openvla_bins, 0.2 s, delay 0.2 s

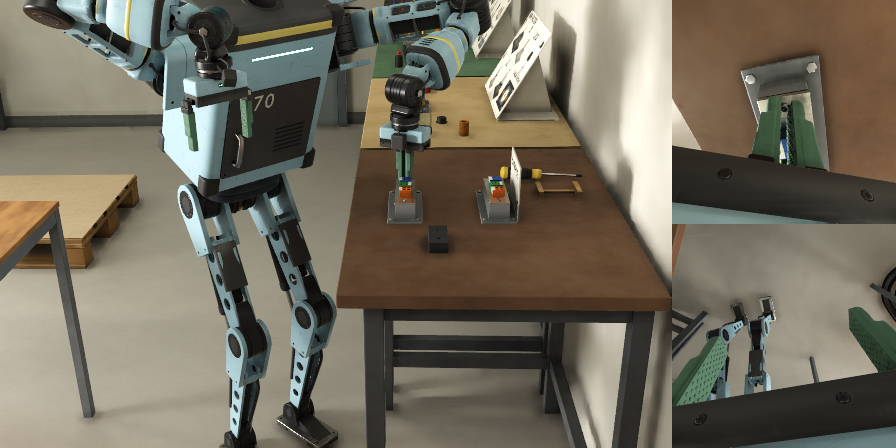R -221 -166 1601, 3 92 40, -77 28 -57, 110. L 166 -117 2005, 4 92 40, 88 16 -45, 8. Base. Camera 758, -3 -92 -40

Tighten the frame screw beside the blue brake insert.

128 128 128 128 128 128 255 128 128 128 128 128 128 52 128 128 128
